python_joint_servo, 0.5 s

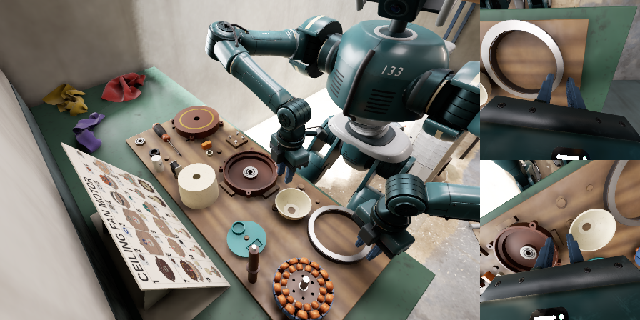R joints 103 19 -106 112 -82 75 -78, 362 -22 917, -1 0 -100, 21 98 0, 26. L joints 104 62 -114 124 -90 77 -134, 369 249 891, 0 -1 -100, 24 97 -1, 26. Torso joints 360. Base. Camera 780 286 1485, -45 -54 -71, -76 64 -1
right.servo_j([1.804, 0.336, -1.842, 1.952, -1.427, 1.311, -1.359])
right.gripper.move(0.026)
left.servo_j([1.823, 1.086, -1.991, 2.164, -1.576, 1.337, -2.334])
left.gripper.move(0.026)
torso.move(0.360)
base.move(0.000, 0.000, 0.000)

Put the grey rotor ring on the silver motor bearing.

right.servo_j([1.759, -0.024, -1.812, 1.722, -1.410, 1.304, -1.196])
left.servo_j([1.822, 1.086, -1.991, 2.162, -1.576, 1.335, -2.336])
